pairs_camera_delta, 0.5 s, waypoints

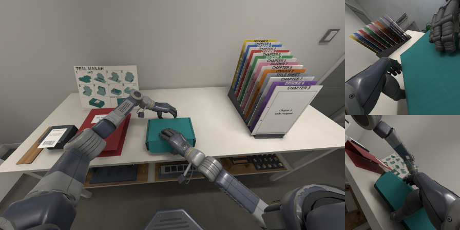R -27 145 589, -48 17 86, -50 -86 -11, 96, tips 17 -10 122, 21 106 124, 4 106 125, -12 107 122, -28 104 103. L -20 26 716, 34 66 67, -94 28 20, 56, tips 15 -11 124, 21 -82 125, 4 -82 125, -12 -83 122, -27 -85 109. Base. Head -5 44. Camera 1372, 0 -72 -70

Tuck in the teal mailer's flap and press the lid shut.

R: position x=+0 y=-40 z=-19 rotation rx=-0.3 ry=+0.2 rz=-0.6 grip=-5 thumb thumb_x=-5 thumb_y=+6 thumb_z=+2 index index_x=+0 index_y=-4 index_z=+1 middle middle_x=+0 middle_y=-4 middle_z=+0 ring ring_x=+0 ring_y=-5 ring_z=+0 little little_x=+0 little_y=-1 little_z=+1 | L: position x=+0 y=+1 z=-1 rotation rx=+0.0 ry=+0.3 rz=+0.3 grip=-1 thumb thumb_x=+0 thumb_y=+0 thumb_z=+0 index index_x=+1 index_y=+1 index_z=+0 middle middle_x=+0 middle_y=+1 middle_z=-1 ring ring_x=+0 ring_y=+0 ring_z=+0 | base forward=+0 left=+0 turn_left=+0.0
